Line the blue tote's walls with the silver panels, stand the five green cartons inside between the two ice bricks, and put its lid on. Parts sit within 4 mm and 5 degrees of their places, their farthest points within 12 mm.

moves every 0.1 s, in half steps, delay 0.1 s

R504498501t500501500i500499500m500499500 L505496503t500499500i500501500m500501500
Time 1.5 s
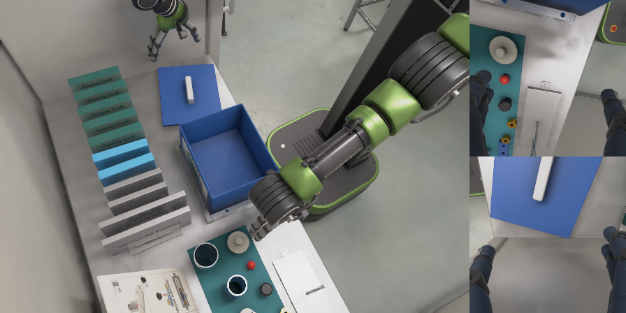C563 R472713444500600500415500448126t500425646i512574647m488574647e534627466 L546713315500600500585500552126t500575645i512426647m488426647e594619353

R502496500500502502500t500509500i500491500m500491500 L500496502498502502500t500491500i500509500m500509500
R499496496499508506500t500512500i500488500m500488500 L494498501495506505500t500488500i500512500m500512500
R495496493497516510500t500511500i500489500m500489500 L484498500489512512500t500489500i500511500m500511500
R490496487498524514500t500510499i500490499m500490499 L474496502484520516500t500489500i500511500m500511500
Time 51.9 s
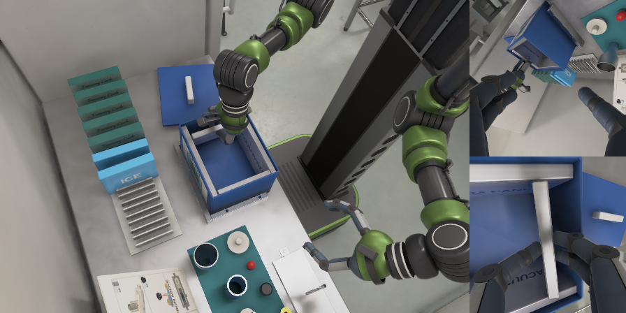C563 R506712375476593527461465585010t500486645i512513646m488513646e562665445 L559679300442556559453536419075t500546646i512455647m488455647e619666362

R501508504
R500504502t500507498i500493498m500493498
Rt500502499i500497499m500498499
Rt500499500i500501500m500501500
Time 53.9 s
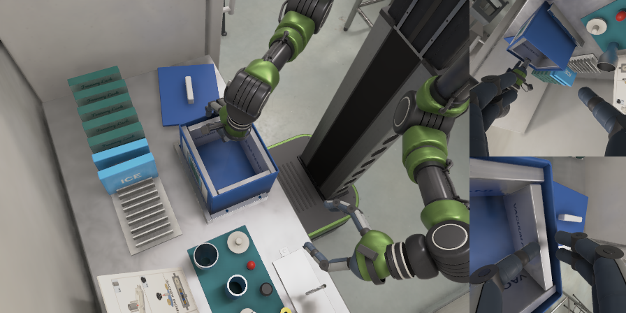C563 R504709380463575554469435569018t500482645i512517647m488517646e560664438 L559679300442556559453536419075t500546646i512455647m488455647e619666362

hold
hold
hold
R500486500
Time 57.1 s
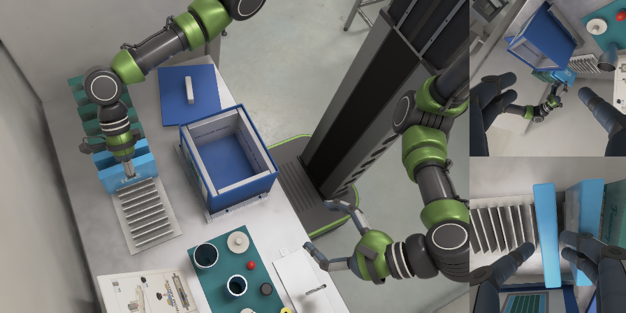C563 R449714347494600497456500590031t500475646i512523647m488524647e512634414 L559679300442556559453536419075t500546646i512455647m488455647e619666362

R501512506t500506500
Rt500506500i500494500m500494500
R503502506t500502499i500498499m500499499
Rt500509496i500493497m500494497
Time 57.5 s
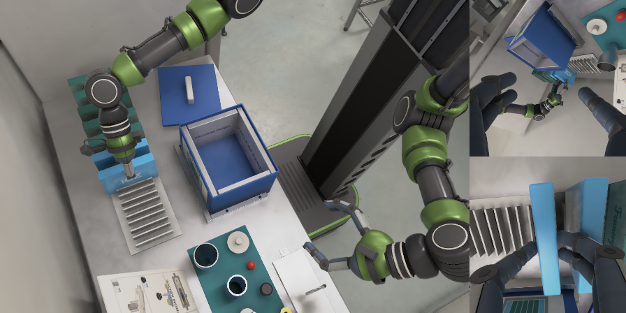C563 R449717347493600497456500590021t500481646i512518648m488518647e511632413 L559679300442556559453536419075t500546646i512455647m488455647e619666362

Rt500516493i500488495m500488495
Rt500520491i500484494m500485494
Rm500485495
hold
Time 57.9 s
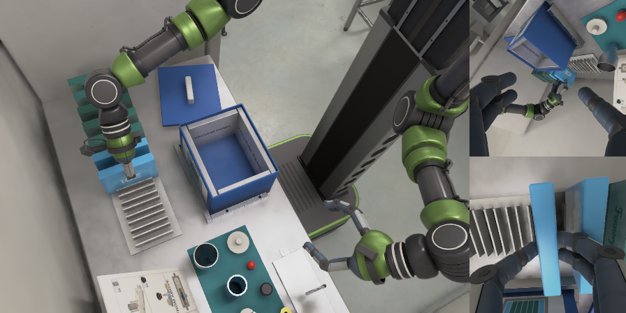C563 R449717347493600497456500590018t500482645i512518646m488518646e511631413 L559679300442556559453536419075t500546646i512455647m488455647e619666362

R503496504
R503482504
R503464504
R506434503
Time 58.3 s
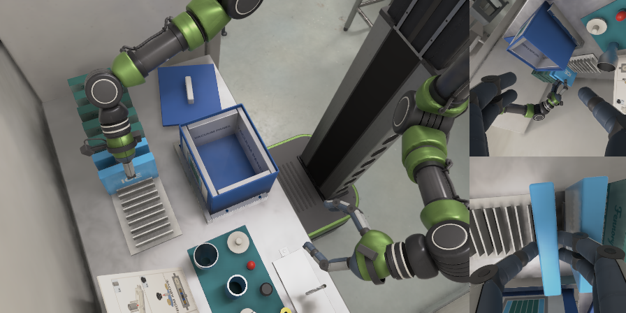C563 R449717348494600497456500590018t500482645i512518647m488518646e511632413 L559679300442556559453536419075t500546646i512455647m488455647e619666362

R512408502
R531386502
R549378501
R563378502
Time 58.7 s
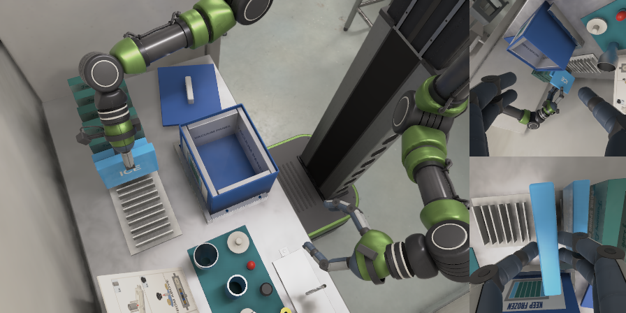C563 R452702347493600496456500590018t500483645i512518647m488518646e516639417 L559679300442556559453536419075t500546646i512455647m488455647e619666362

R573384502500500498500
R587402502
R605422500
R619452500
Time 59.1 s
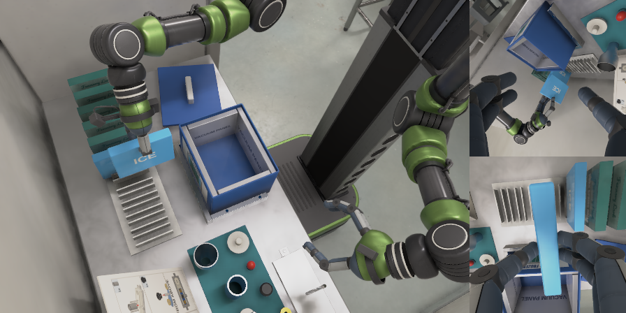C563 R464684347494600496456501590018t500483645i512518647m488518646e524646419 L559679300442556559453536419075t500546646i512455647m488455647e619666362

R631476500498502498500
R635492500
R637498499t500517493i500484494
R635500500
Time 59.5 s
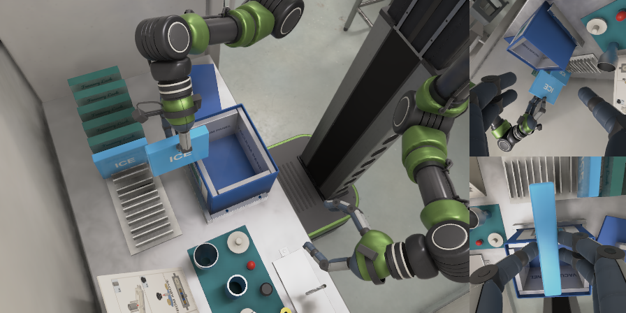C563 R486680347494600495457502590018t500483645i512518647m488518646e537654423 L559679300442556559453536419075t500546646i512455647m488455647e619666362

R633502502
R629502501
R619502502498500498500
R597500501
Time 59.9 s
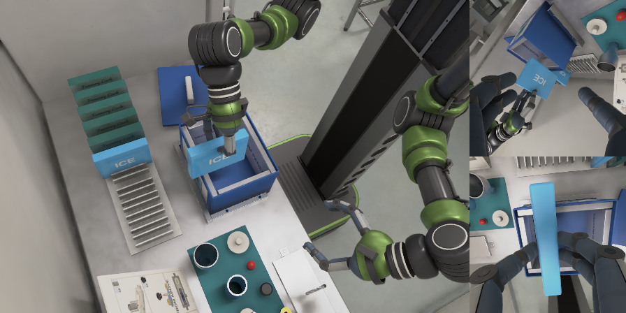C563 R508680347494600495457502590018t500482645i512518647m488518646e549660429 L559679300442556559453536419075t500546646i512455647m488455647e619666362

R569500503
R539498503
R518498502
hold
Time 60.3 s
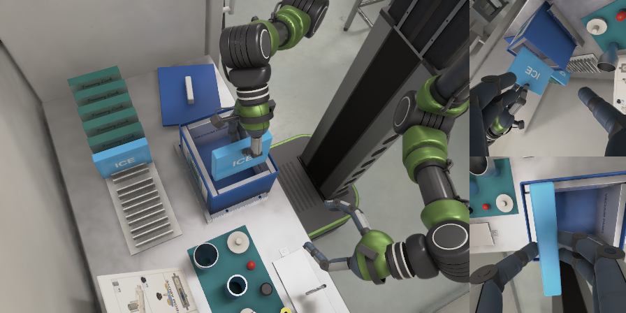C563 R519681347495600494457503590018t500482645i512518647m488518646e555662433 L559679300442556559453536419075t500546646i512455647m488455647e619666362

hold
hold
hold
R501512504498500498500
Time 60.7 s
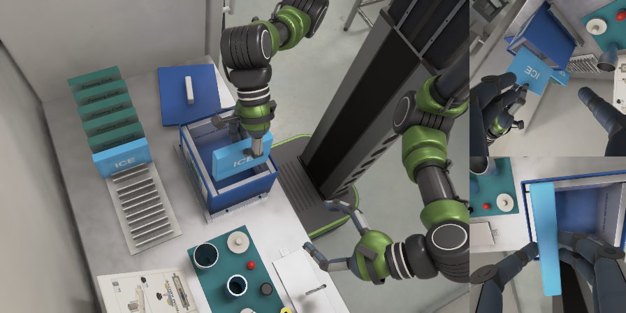C563 R520681346495600494457503590018t500482645i512518647m488518646e555662433 L559679300442556559453536419075t500546646i512455647m488455647e619666362

R501530504496500499500
R499558506492502497500
R497578508487502494500
R496594513483500492500
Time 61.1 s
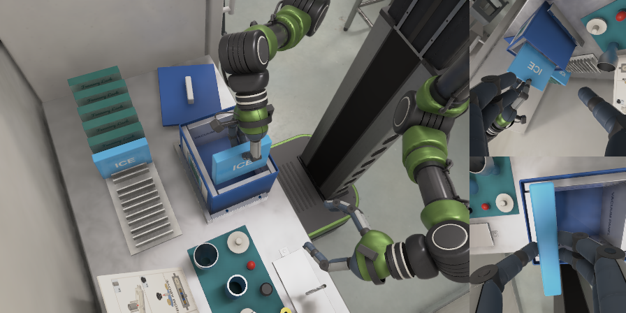C563 R520687346496600492457506590018t500482645i512518647m488518646e556663435 L559679300442556559453536419075t500546646i512455647m488455647e619666362

R496602515479500491500
R496602517476500489500
R496594515476500489500
R499574506
